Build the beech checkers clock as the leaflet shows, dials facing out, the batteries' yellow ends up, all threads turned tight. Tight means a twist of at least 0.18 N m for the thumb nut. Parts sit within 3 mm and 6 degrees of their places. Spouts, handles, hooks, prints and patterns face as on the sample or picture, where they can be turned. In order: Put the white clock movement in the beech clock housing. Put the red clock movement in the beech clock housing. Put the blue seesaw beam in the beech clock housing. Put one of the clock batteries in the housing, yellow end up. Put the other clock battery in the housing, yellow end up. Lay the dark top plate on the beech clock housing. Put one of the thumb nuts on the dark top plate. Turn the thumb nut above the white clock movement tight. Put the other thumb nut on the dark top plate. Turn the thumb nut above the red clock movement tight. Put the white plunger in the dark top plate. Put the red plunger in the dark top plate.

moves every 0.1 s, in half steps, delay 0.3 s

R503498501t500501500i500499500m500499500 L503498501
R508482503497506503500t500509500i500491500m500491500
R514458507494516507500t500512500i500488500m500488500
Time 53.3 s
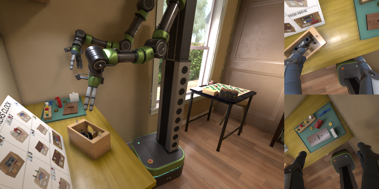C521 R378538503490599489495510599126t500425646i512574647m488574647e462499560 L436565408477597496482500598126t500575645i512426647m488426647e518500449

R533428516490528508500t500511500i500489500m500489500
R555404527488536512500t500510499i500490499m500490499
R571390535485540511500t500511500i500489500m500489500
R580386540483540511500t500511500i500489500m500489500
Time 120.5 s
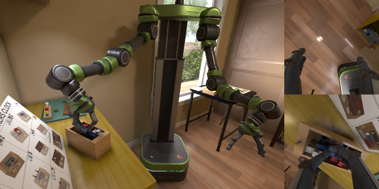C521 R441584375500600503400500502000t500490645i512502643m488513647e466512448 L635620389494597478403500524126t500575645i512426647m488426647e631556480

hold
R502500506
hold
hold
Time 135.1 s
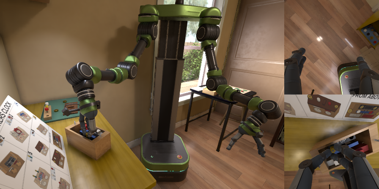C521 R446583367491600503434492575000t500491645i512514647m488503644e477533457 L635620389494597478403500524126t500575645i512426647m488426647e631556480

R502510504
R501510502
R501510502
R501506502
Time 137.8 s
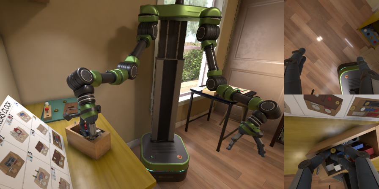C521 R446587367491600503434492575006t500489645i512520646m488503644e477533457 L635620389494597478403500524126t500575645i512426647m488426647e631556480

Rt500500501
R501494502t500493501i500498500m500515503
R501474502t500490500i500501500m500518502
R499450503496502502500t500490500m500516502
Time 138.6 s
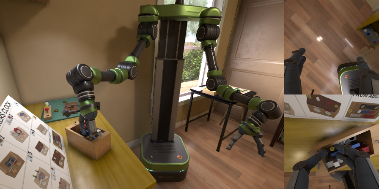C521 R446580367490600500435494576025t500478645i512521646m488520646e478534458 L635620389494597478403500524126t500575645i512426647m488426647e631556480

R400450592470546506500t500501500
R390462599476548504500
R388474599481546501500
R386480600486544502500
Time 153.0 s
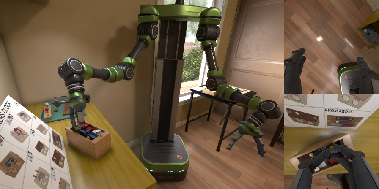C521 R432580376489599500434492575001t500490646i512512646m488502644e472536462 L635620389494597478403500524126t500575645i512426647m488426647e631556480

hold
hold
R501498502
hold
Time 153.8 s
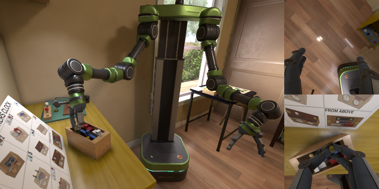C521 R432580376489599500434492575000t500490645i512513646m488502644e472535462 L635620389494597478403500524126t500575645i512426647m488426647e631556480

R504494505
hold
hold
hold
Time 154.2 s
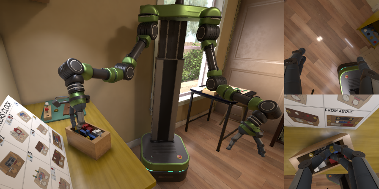C521 R432579376489599500434492575000t500490645i512513646m488502644e472536463 L635620389494597478403500524126t500575645i512426647m488426647e631556480

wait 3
R501502502
R501508502
R501510502
R502512504
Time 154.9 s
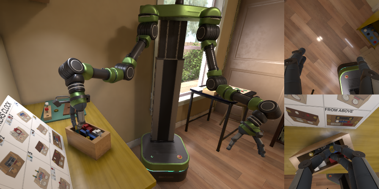C521 R432579377489599500434492575000t500490645i512513646m488502644e472536463 L635620389494597478403500524126t500575645i512426647m488426647e631556480

R501498502
hold
hold
R501498502
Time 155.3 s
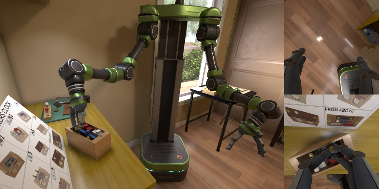C521 R432580377488599500434492575000t500490645i512512646m488502644e472536463 L635620389494597478403500524126t500575645i512426647m488426647e631555480

R502498504
hold
R502496504
R502492504
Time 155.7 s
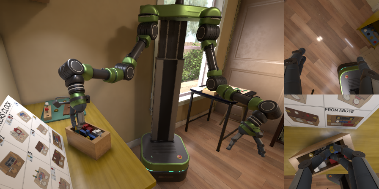C521 R432580377488599500434492575000t500490645i512512646m488502644e472536463 L635620389494597478403500524126t500575645i512426647m488426647e631556480

R501486502499500498500
R501476502498500496500
R499470503497500493500
R499468503494500492500
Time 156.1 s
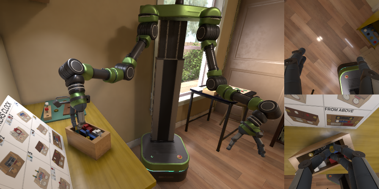C521 R432579377489599500434492575000t500490645i512512646m488502644e472536463 L635620389494597478403500524126t500575645i512426647m488426647e631556480

R498474501494500492500
R498482501
hold
hold
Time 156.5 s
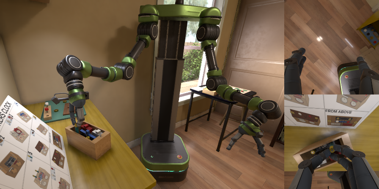C521 R432575377493600498434497575000t500490645i512512646m488502644e470535463 L635620389494597478403500524126t500575645i512426647m488426647e631556480

hold
hold
hold
R502498504
hold
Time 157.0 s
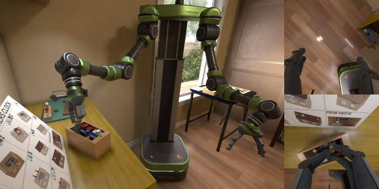C521 R432574377494600497434498575000t500490645i512512646m488502644e470534463 L635620389494597478403500524126t500575645i512426647m488426647e631556480

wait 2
R501498502502500499500
R501498502505500496500
R501498502506500493500
R499498503508500492500
R499500503
R501504502
R503510501
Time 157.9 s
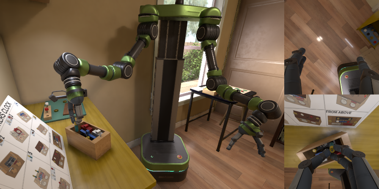C521 R432574377497600500434498575000t500490645i512512646m488502644e468532461 L635620389494597478403500524126t500575645i512426647m488426647e631556480

R503510501
R503512501
R501510502
R502512504
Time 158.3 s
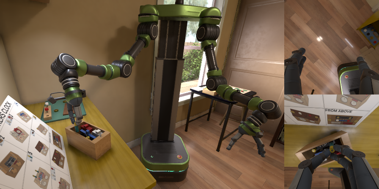C521 R431575377499600502434498575000t500490645i512512646m488502644e468531460 L635620389494597478403500524126t500575645i512426647m488426647e631556480

R502510504
R502512504
R501510502
R501512502
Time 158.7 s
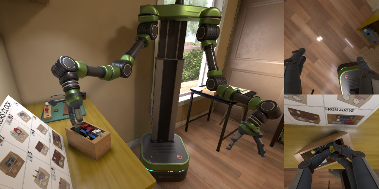C521 R431578377498600502434498575000t500490645i512512646m488502644e468532461 L635620389494597478403500524126t500575645i512426647m488426647e631556480

R501510502
R501510502
R503510503
R503512503
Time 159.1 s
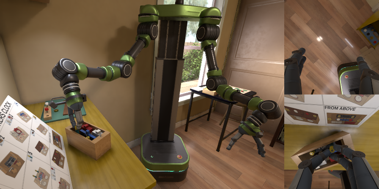C521 R431580377498600502434498575000t500490645i512512646m488502644e468532461 L635620389494597478403500524126t500575645i512426647m488426647e631556480

R503512503
R501510502
R501510502
R501510502
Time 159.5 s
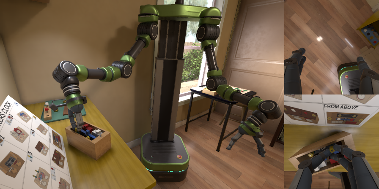C521 R432582377498600502434498575000t500490645i512512646m488502644e469532461 L635620389494597478403500524126t500575645i512426647m488426647e631556480

R501510502
R501512502
R501510502
R502506504
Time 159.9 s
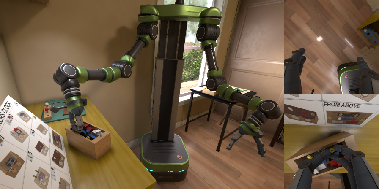C521 R432585377498600502434498575000t500490645i512512646m488502644e469532461 L635620389494597478403500524126t500575645i512426647m488426647e631556480

R502502504
hold
R501498502
hold
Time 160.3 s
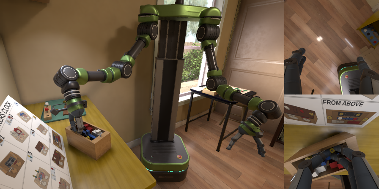C521 R431586377498600502434498575000t500490645i512512646m488502644e469532461 L635620389494597478403500524126t500575645i512426647m488426647e631556480

hold
hold
hold
hold
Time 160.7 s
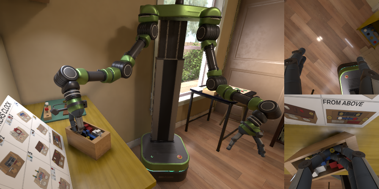C521 R431586377498600502434498575000t500490645i512512646m488502644e468532461 L635620389494597478403500524126t500575645i512426647m488426647e631556480

Rt500496500i500503500
Rt500497499
Rt500497499
Rt500497499i500503499
Rt500499501i500503500
Rt500500501
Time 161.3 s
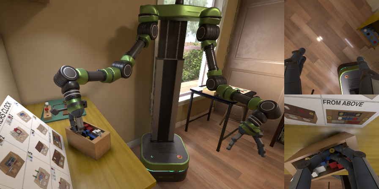C521 R431587377498600502434498575004t500487645i512515646m488502644e468532461 L635620389494597478403500524126t500575645i512426647m488426647e631556480

Ri500505502
Ri500505502
Ri500505502
Ri500504501
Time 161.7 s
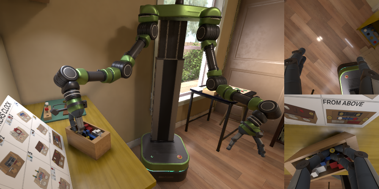C521 R431587377498600502434498575007t500486645i512517646m488502644e469532461 L635620389494597478403500524126t500575645i512426647m488426647e631556480

Ri500503500
Ri500501499
Ri500500499
Ri500498499
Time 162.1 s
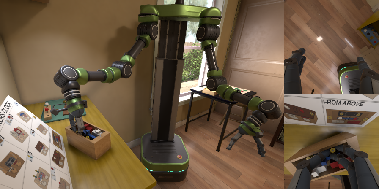C521 R432586377498600502434498575008t500486645i512519648m488502644e469532461 L635620389494597478403500524126t500575645i512426647m488426647e631556480

Ri500497499
R502494504t500495500i500498500m500515502
R503474503t500492500i500503500m500519502
R502450504498502501500
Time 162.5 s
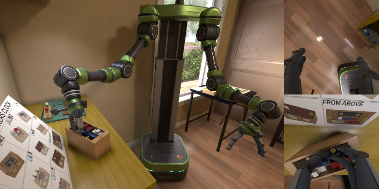C521 R431587377498600502434498575007t500486645i512517646m488503644e468532461 L635620389494597478403500524126t500575645i512426647m488426647e631556480

R495434513489504505500m500509501
R486430530479506511500t500498500
R470436563472510516500
R453444594471512519500
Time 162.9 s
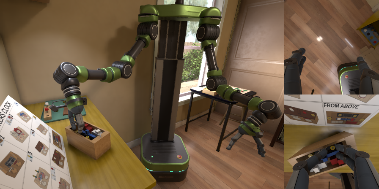C521 R431578377497600498435499576025t500479645i512521646m488520646e469534462 L635620389494597478403500524126t500575645i512426647m488426647e631556480

R438458615475512517500
R431470625482510514500
R429482625490510513500
R428492624494510511500
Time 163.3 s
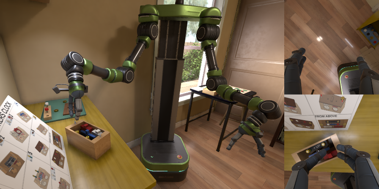C521 R422569393486597482440506579026t500478645i512521646m488521647e471546476 L635620389494597478403500524126t500575645i512426647m488426647e631556480

R428498624498510510500
R428502624501508508500
R428506624504508505500
R428510624506510504500
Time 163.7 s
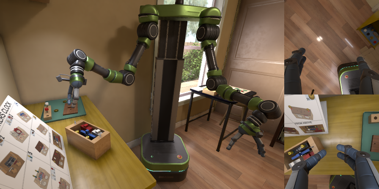C521 R409568414478595479444505583026t500478645i512521646m488521647e471552489 L635620389494597478403500524126t500575645i512426647m488426647e631555480

R428514624507510501500
R430518623509510501500
R429524621511510495500
R431530620512510493500
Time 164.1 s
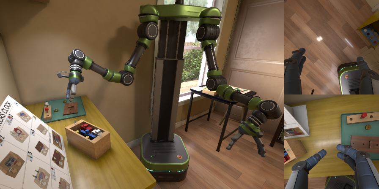C521 R396570436475595483448502586026t500478645i512521646m488521647e469554498 L635620389494597478403500524126t500575645i512426647m488426647e631555480

R432536616514510487500
R435544608514510481500
R447550590516510476500
R458552570514510472500
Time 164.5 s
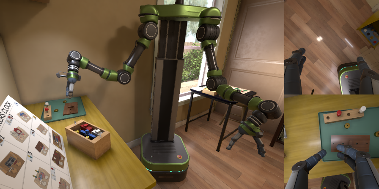C521 R385575454479597490453499588026t500478645i512521646m488521647e463553504 L635620389494597478403500524126t500575645i512426647m488426647e631555480

R475546543513510475500
R486536523509508481500
R496520510506504489500
hold
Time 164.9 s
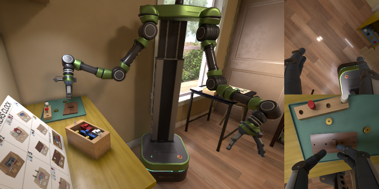C521 R377584468494600499458498591026t500478645i512521646m488521647e454547506 L635620389494597478403500524126t500575645i512426647m488426647e632555480

hold
hold
R502514499
R501532497
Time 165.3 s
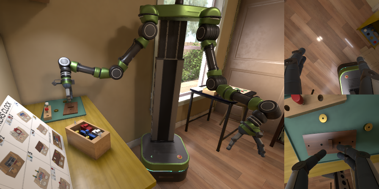C521 R376587469499600502459498591026t500478645i512521646m488521647e451545506 L635620389494597478403500524126t500575645i512426647m488426647e632555480

R502550499
R502554499
R503548501498500501500
R503536501
R501520502
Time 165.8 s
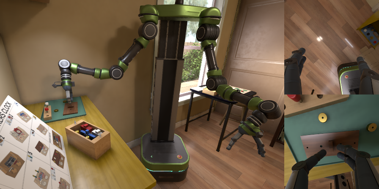C521 R376593468499600502459498591026t500478645i512521646m488521647e452546506 L635620389494597478403500524126t500575645i512426647m488426647e631555480

hold
hold
hold
R503500501
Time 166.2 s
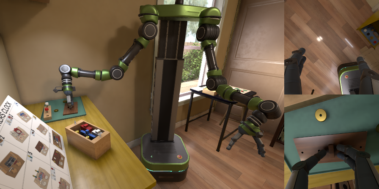C521 R376600468499600502459498591026t500478645i512521646m488521647e452546506 L635620389494597478403500524126t500575645i512426647m488426647e632555480

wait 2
Rt500504500i500496500m500495500
hold
Rt500504500i500496500m500495500
Rt500504500i500496500m500495500
R502498504t500504500i500496500m500495500
Rt500504500i500496500m500495500
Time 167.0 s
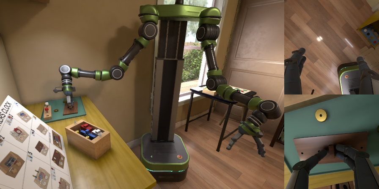C521 R376600468499600501459498591020t500481645i512518646m488517647e452546506 L635620389494597478403500524126t500575645i512426647m488426647e631555480

Rt500504500i500496500m500499500
Rt500502500i500496500
Rt500499500i500495500
Rt500507497i500495498m500492497
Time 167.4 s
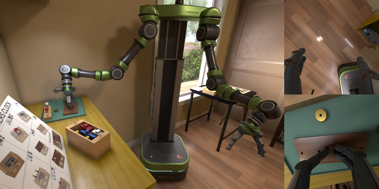C521 R376600468499600502459498591012t500485645i512513646m488513647e453546506 L635620389494597478403500524126t500575645i512426647m488426647e631555480

Rt500515493i500490495m500487495
Rt500522490i500485493m500483493
Rt500520490
hold
Rt500519491
hold
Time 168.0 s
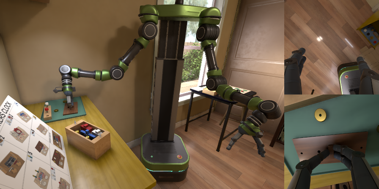C521 R376600468499600502459498591008t500487644i512512646m488512646e453546506 L635620389494597478403500524126t500575645i512426647m488426647e631555480

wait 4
R503478501
R504456498499498503500
R514434487494492516500
R530424472489484526500
R551420446485480532500
R568420424486478530500
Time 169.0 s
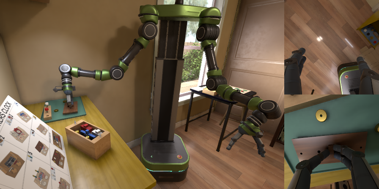C521 R376594467496600501458498591008t500487644i512512646m488512646e454547506 L635620389494597478403500524126t500575645i512426647m488426647e632555480

R579430408486480523500
R584438400487480516500
R585448397489482511500
R586452394492482506500
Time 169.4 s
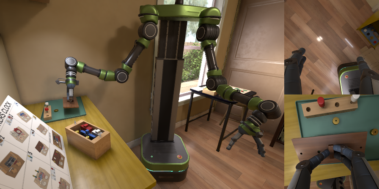C521 R384582457480598492449497586008t500487644i512512646m488512646e465554505 L635620389494597478403500524126t500575645i512426647m488426647e632555480

R587458392493484503500
R587462392494484500500
R589466391495484498500
R588468389497482497500
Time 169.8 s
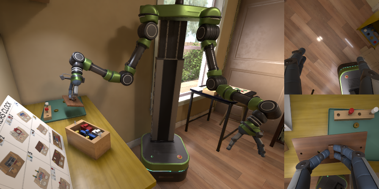C521 R401572436475595483439498579008t500487644i512512646m488512646e471556499 L635620389494597478403500524126t500575645i512426647m488426647e631555480

R588472389498482494500
R588476389500482494500
R588482389503484492500
R587488387507482491500
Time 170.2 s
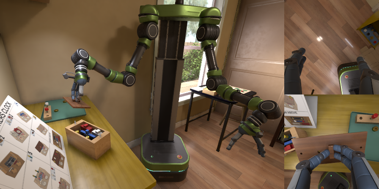C521 R414567419478595480432500573008t500487644i512512646m488512646e474554491 L635620389494597478403500524126t500575645i512426647m488426647e631555480

R585498388512482488500t500518492i500485493
R583508393518480486500
R570520408524480485500
R554530427527480486500
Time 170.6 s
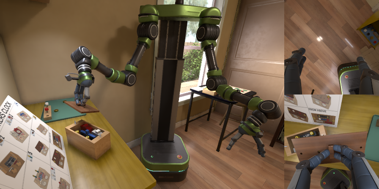C521 R430565399485597481425501566008t500487644i512512646m488512646e474549479 L635620389494597478403500524126t500575645i512426647m488426647e631555480

R533532456525484487500
R519528479519488490500
R508516494
hold
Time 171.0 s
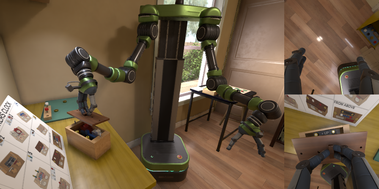C521 R442570382496600496417498555008t500487644i512512646m488512646e473539465 L635620389494597478403500524126t500575645i512426647m488426647e631556480

hold
R501498502500500500500
hold
hold
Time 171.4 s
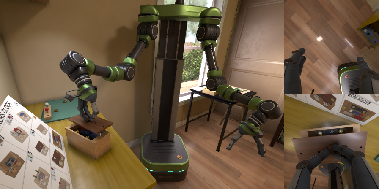C521 R443573381498600501415498553008t500487644i512512646m488512646e473536462 L635620389494597478403500524126t500575645i512426647m488426647e631556480

hold
R498498501
R497500497
R495502493
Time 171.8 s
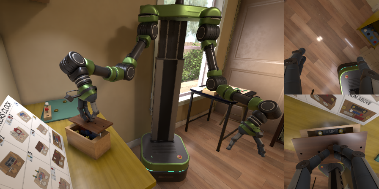C521 R443573381498600501415498553008t500487644i512512646m488512646e473536462 L635620389494597478403500524126t500575645i512426647m488426647e631556480

R494502492501500502500
R494500492
R495502493
R495502493
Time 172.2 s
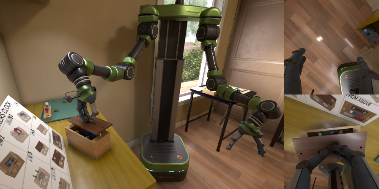C521 R442574380498600501415497553008t500487644i512512646m488512646e472535461 L635620389494597478403500524126t500575645i512426647m488426647e631556480

R495502493501500502500
R495502493
R495502493
R498504496
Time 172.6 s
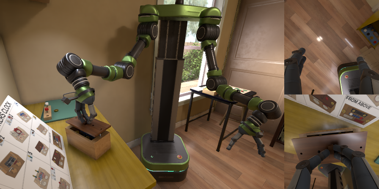C521 R441574378497600502415497553008t500487644i512512646m488512646e471533460 L635620389494597478403500524126t500575645i512426647m488426647e631556480

R500506500
R501508502
R501510502
R501510502
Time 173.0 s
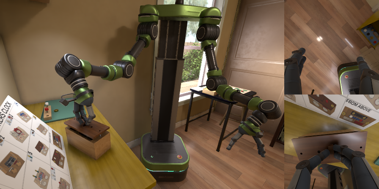C521 R440576377497600502415496553008t500487644i512512646m488512646e471532459 L635620389494597478403500524126t500575645i512426647m488426647e631556480

R502510504
R502510504t500517492i500484492m500483492
R502510504
R501508502
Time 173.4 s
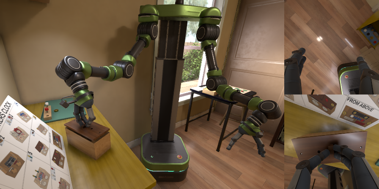C521 R440578377497600502415496553008t500487644i512512646m488512646e471532459 L635620389494597478403500524126t500575645i512426647m488426647e631556480

R501508502
hold
hold
hold
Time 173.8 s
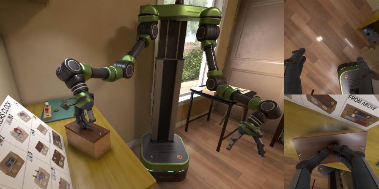C521 R440580377497600502415496553008t500487644i512511646m488511646e471532459 L635620389494597478403500524126t500575645i512426647m488426647e631556480

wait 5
Rt500511496i500490496m500489496
R502496504t500503499i500497499m500497499
Rt500499500i500501500m500501500
Rt500498500i500502500m500502500
Rt500497500i500503500m500503500
Rt500497500i500504500m500504500
Rt500497500i500503500
Ri500503500m500504500
